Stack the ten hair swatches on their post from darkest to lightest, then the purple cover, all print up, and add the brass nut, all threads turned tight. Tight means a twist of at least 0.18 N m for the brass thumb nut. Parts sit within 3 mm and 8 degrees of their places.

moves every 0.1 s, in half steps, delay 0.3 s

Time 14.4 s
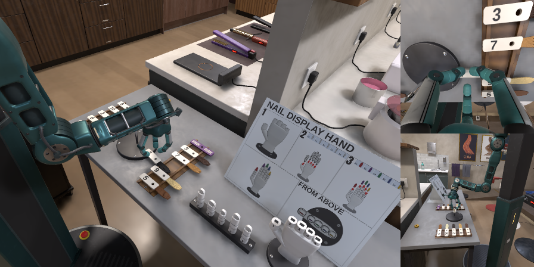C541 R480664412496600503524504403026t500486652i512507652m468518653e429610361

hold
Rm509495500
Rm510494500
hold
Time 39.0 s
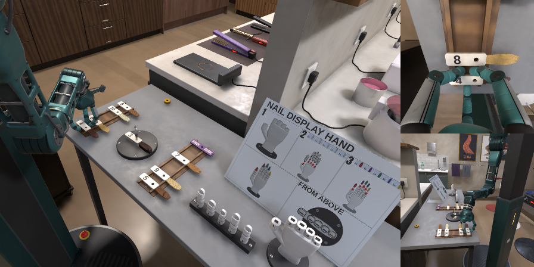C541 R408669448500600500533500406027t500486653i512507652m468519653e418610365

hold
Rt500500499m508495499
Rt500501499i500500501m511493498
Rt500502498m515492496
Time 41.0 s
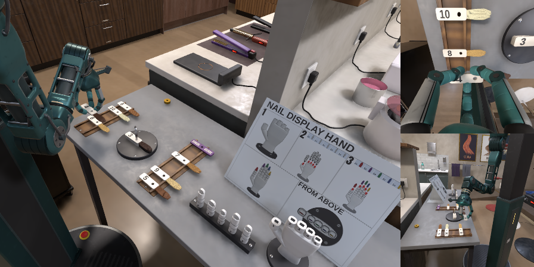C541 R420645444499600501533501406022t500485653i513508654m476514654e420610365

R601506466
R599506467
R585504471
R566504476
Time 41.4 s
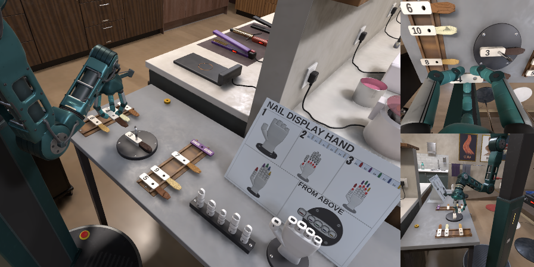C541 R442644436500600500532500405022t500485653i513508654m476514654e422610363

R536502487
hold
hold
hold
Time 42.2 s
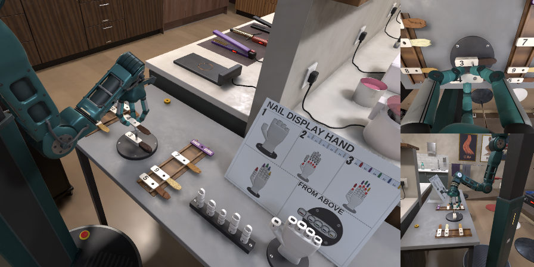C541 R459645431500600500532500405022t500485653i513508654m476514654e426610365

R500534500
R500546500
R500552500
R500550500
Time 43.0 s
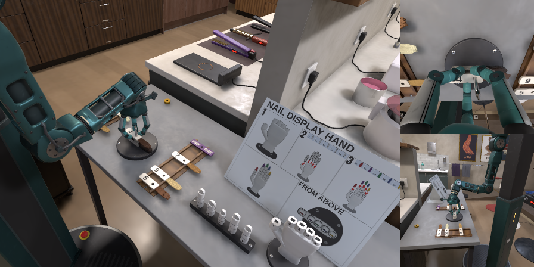C541 R459662431500600499530499405022t500485653i513508654m476514654e424610362

hold
R501502502
Rt500501499i499499498m492504500
Ri498499497m488507500
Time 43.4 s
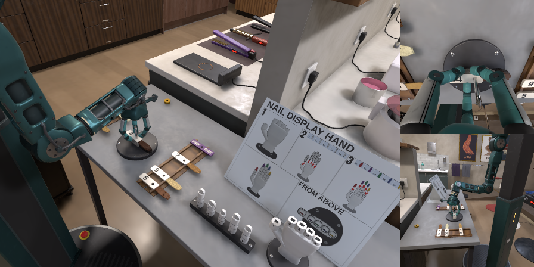C541 R459663431500600499530499405022t500485653i513508654m476514654e424610362

Rt500501498i498499496m488507499
Rt500501499i498499497m490506499
Rt500499500i500500501m499500499
Rt500499501i501501502m504498500
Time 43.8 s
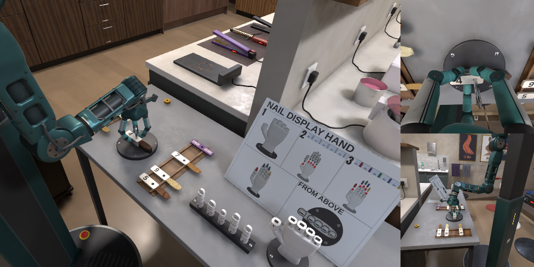C541 R459664431500600499530499405025t500486652i512507652m469518654e424610362

hold
Rm504498500
hold
hold
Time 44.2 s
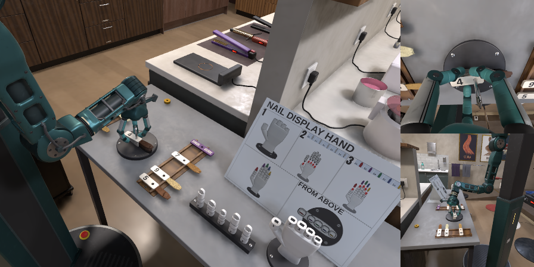C541 R459664431500600499530499405028t500486652i512507652m466520653e424610362

R500486500
R504470499
R514452490
R527440478m500500499
R546450459
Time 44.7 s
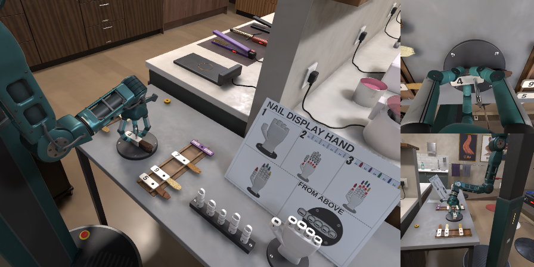C541 R459662431500600499530499405027t500486652i512507652m468518653e424610362

R560468441
R555482425
R544490416500498500500
R532496409
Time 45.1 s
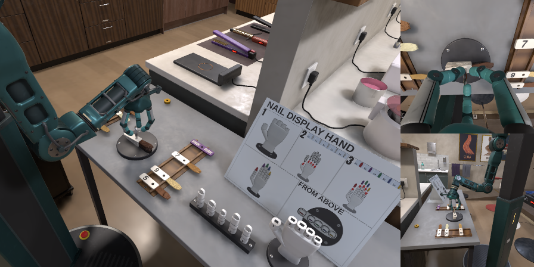C541 R465651426500600500530500405026t500486652i512507652m468518652e426610363

R525498407498498499500
R520500406498496499500
R519500409
R517502422499502498500
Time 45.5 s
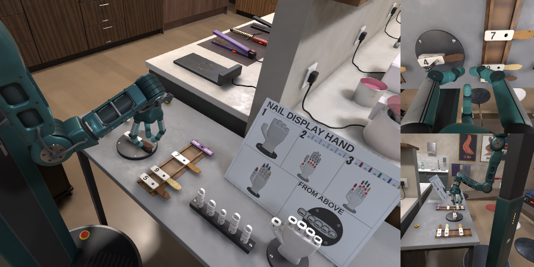C541 R475648408500600501531501405026t500486652i512507652m468518652e426610359

R512502442500504494500
R505502467
hold
R500500500
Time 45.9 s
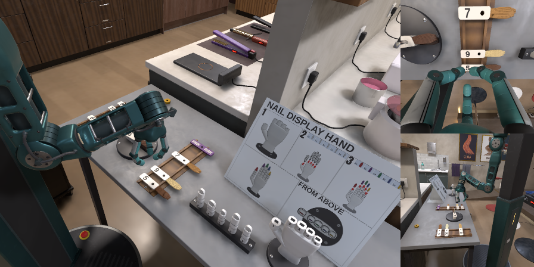C541 R480648389501600501531501405026t500486652i512507652m468518652e423610357

hold
hold
hold
R500534500499498502500
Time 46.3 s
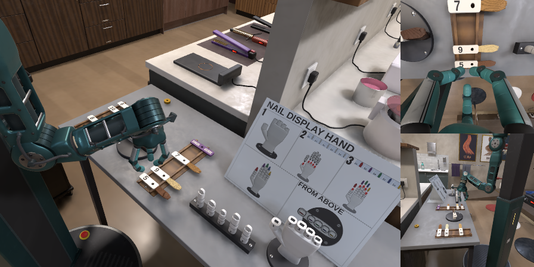C541 R480649385503600501531500405026t500486652i512507652m468518652e422610356

R500568500499498504500
R500578500499498504500
R502570499501498502500
R500552500500498500500
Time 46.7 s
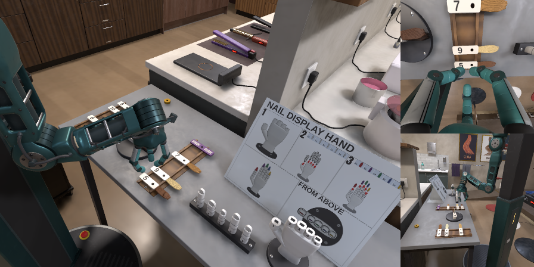C541 R481651385502600500531499405026t500486652i512507652m468518652e422610356

R500534500
R500516500
R500504500
hold
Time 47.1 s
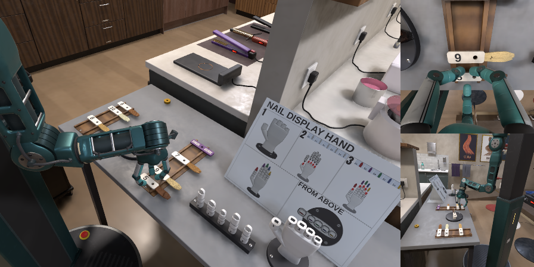C541 R480666385500600500532500405026t500486652i512507652m468518652e421610356

hold
Rm510494500
hold
hold
Rm508495499
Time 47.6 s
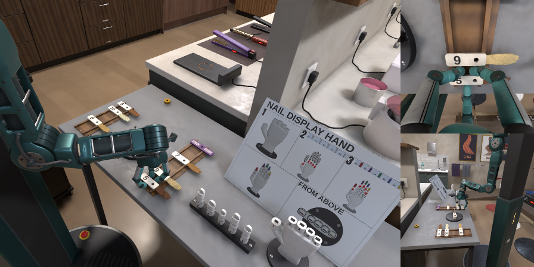C541 R480669385500600500533500405026t500486652i512507652m468518652e421610356

Rt500501500i500500501m512493498
Rt500502500m514492497
Rt500503500m515491496
Rt500504499m517490493
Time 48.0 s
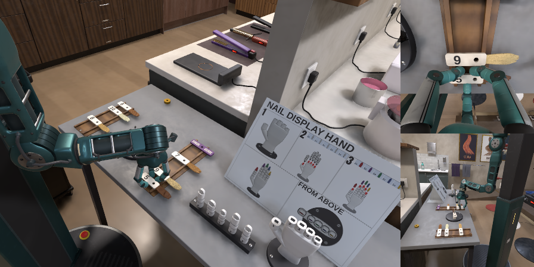C541 R480668385500600500533500405023t500485653i512507652m474515653e421610356

Rt500505498i498499499m518490492
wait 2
R500482500
R501460502
R498434507
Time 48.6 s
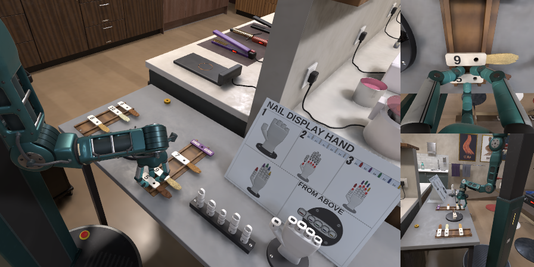C541 R480668385500600500533500405022t500486653i513508653m476514654e421610356

R492414517
R482416537
R471430558
R464454577
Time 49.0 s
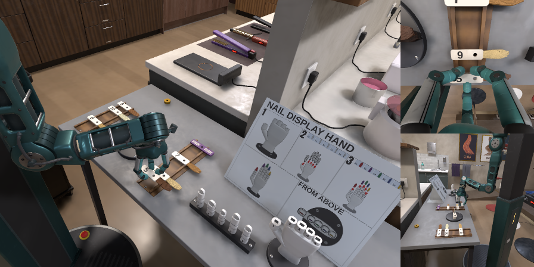C541 R480657386501600500532500405022t500486653i513508653m476514654e422610356

R459476587
R456492592
R457500594502502501500
R457504594
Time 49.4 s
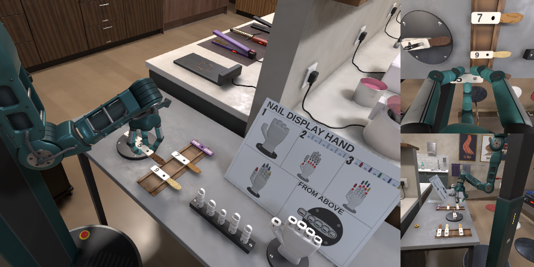C541 R473644400501600499533499405022t500486653i513508653m476514654e423610357

R458506590
R464506577
R472504560
R485502534
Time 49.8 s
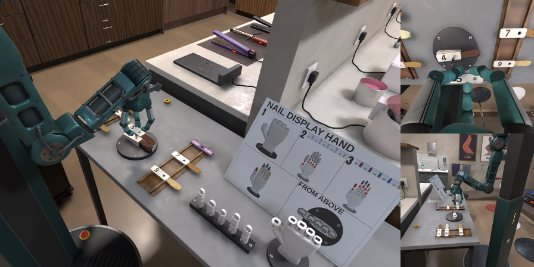C541 R464644420500600499532499405022t500486653i513508653m476514654e425610360

hold
hold
hold
R500500500
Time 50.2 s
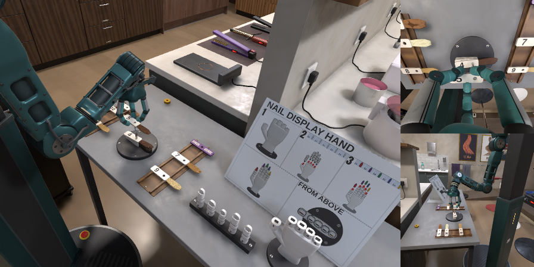C541 R459645431500600500532499405022t500486653i513508653m476514654e426610365

hold
R498506501500496500500
R498518499498488501500
R498528499496488501500
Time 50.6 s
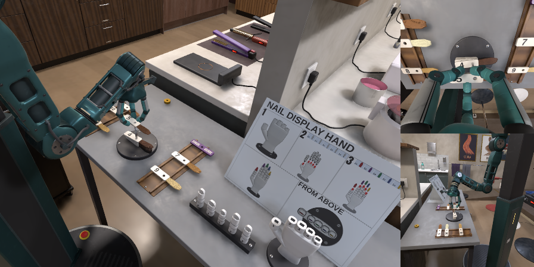C541 R459645431500600500532500405022t500486653i513508653m476514654e426610365

R500532500498494501500
R500540500
R499554498
R500556500
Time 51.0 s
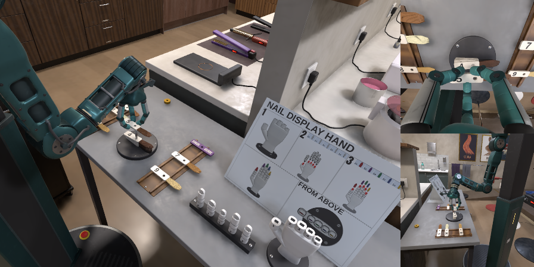C541 R458649431500600498538499407022t500486653i513508653m476514654e426610365

R503540503
R503522503
hold
Rt500500499i499499499m503498498
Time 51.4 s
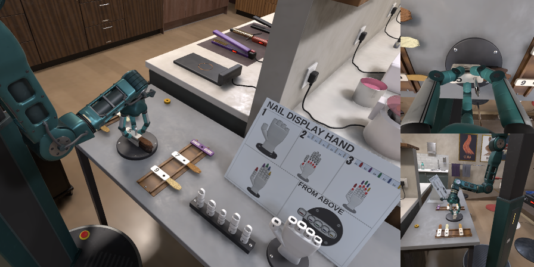C541 R458660431499600498538499408022t500486653i513508653m476514654e425610363

Rt500501498m505497496
Ri497498498m506496496
R501502502t500502498m494504499
Rt500503499i497498498m489506500
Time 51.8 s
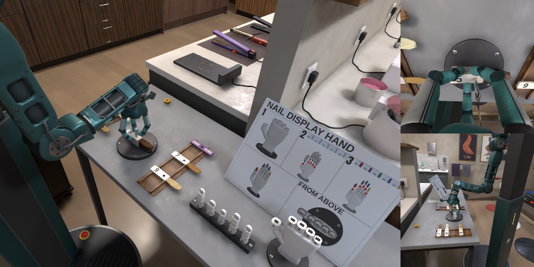C541 R459662431500600499538499408023t500485653i513507653m475515654e425610364

Rm485509501
Rt500501501i499499500m490506502
Rt500499501i501501501m500500501
Rt500498501m506497500
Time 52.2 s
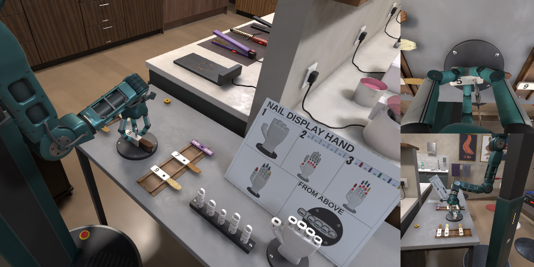C541 R459662431500600499538499408025t500487651i511506651m468518653e425610364

Ri502501501m507496499
hold
hold
hold
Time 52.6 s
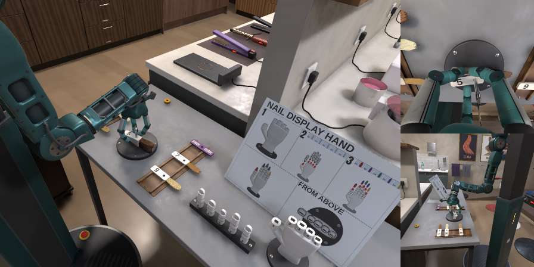C541 R459662431500600499538499408028t500487652i511506652m465520654e425610364

R502484501
R499466504
R482450516
R461444530
R444456550
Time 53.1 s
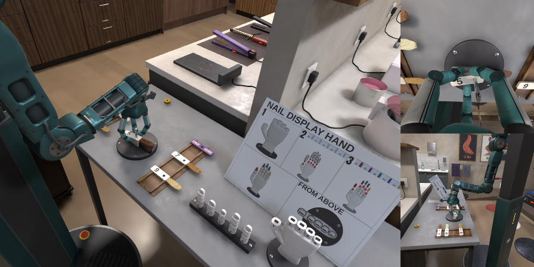C541 R459661431500600499538499408027t500486652i512507652m468519653e425610364

R435476569
R446490585501502502500
R466496596
R478498602502504499500
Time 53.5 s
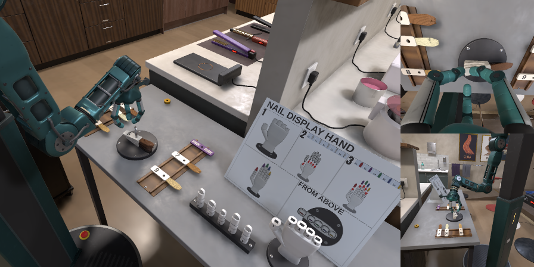C541 R451650438500600499538499408027t500486652i512507652m468519653e426609367

R484498603502504499500
R489498603502504499500
R490498601502504499500
R490500586504504499500
